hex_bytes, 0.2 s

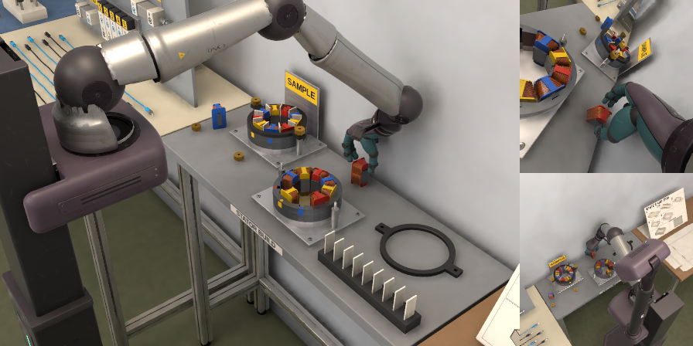R 218 891 1276, 7 100 5, -56 0 83, 49, tips 15 14 124, 23 79 126, 6 79 125, -10 40 66, -22 39 60. Base. Camera 1806, -1 58 81, 100 2 0

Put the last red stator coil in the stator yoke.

8008008008008008009658018408008017BA8018007B9801800800800800800800800800800
